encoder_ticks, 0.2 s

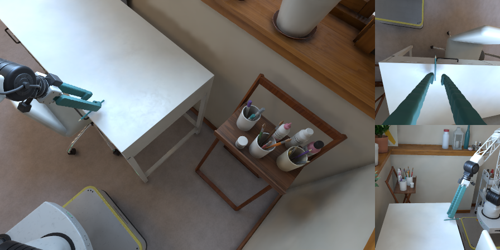R joints -30 -1 129 4 28 30, 608 332 66, 34 23 -91, 0 97 25, 34. Torso joints 146. Camera 536 -279 873, 33 27 -91, 70 -71 5
1704,2038,3512,2088,2364,2390,34,146

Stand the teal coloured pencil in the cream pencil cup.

1740,2001,3570,2277,2327,2212,34,146
